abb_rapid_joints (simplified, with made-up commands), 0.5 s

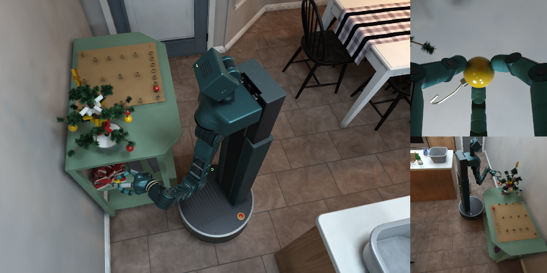R joints -24 11 128 -90 -103 -61, 498 -65 926, 80 -54 -26, 55 83 -4, 33, tips 0 -24 152, 22 12 152, -22 13 152. Torso joints 500. Base. Camera 407 507 2048, -27 -46 -85, -88 48 2
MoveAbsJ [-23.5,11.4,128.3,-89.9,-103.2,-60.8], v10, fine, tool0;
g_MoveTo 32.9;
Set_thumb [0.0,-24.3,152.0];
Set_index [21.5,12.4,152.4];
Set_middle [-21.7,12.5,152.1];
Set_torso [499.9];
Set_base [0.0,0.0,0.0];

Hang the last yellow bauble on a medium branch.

MoveAbsJ [-8.1,26.9,105.8,-101.3,-98.3,-75.8], v300, fine, tool0;
g_MoveTo 18.1;
Set_thumb [0.0,-16.5,148.9];
Set_index [10.6,6.0,147.3];
Set_middle [-10.9,6.5,147.1];
Set_base [-0.1,0.0,0.0];
